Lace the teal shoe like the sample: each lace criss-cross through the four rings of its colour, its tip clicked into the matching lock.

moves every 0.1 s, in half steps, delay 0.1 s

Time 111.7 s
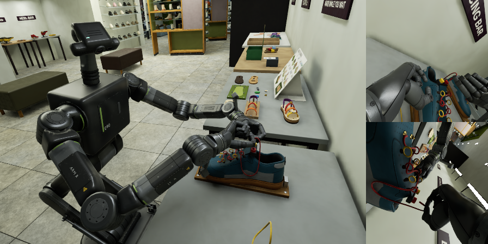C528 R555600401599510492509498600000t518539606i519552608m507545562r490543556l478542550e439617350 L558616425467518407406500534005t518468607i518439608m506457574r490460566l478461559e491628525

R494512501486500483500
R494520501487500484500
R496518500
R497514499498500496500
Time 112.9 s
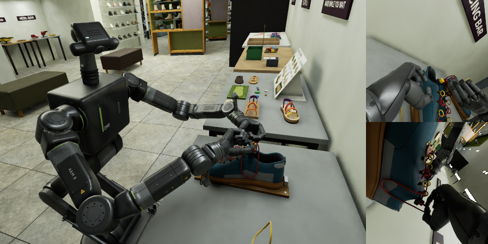C528 R554605401600499491509504600000t517539606i519552608m507544567r490541559l479541554e436620350 L558616425467518407406500534005t518468607i518439608m506457574r490460566l478461559e491628525

hold
R498510496
R497512495
R500514496m500500501r500500501
R502512499
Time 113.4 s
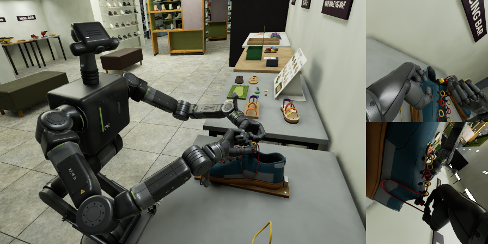C528 R554605400600499491509504600000t517539606i519553608m507544568r490541560l478540555e436620349 L557616425467518407406500534005t518468607i518439608m506457574r490460566l478461559e491628525

R501512502
R497510504
R494510501
R493510499
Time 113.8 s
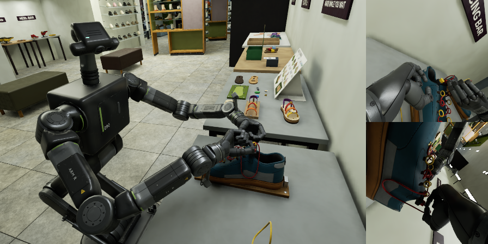C528 R554606401600499491509504600000t517538606i519553608m507544569r490541561l478540555e436620350 L558616425467518407406500534005t518468607i518439608m506457574r490460566l478461559e491628525

R495508496
R500508496
hold
R499508498
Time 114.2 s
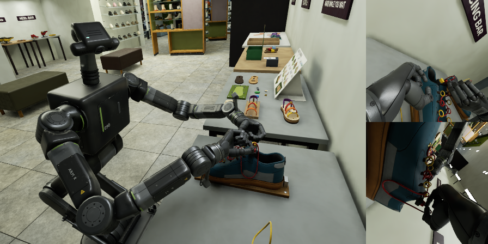C528 R554606401600499491509504600000t517539606i519553608m507544569r490541561l478540555e436620349 L558616425467518407406500534005t518468607i518439608m506457574r490460566l478461559e491628525

hold
hold
R498506501
hold
R499504503
